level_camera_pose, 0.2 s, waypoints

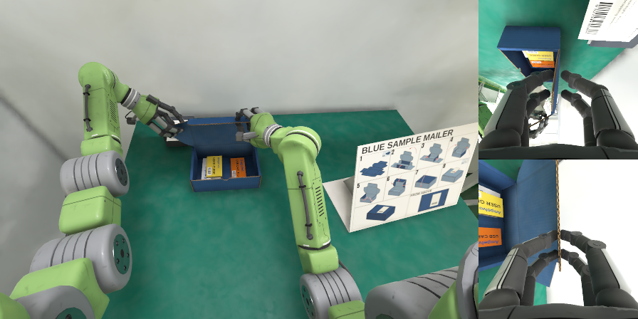R 13 472 505, -46 41 78, -3 -89 45, 0, tips 18 -5 145, 18 8 146, -18 7 147, -18 -6 145. L -211 537 544, 67 75 4, -7 1 100, 9, tips 19 11 147, 18 -14 147, -18 -21 147, -18 13 147. Base. Camera 724, 0 80 60, 100 0 0
R503618376454541578497411545000t500500500i500500500m500500500r500500500 L447634386567575504493501600009t500500500i500500500m500500500r500500500 B500500500

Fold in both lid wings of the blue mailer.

R503627377453519586498402521000t500501499i500497499m500496499r500503499 L447634386566575504493501600002t500494500i500502499m500503499r500492499
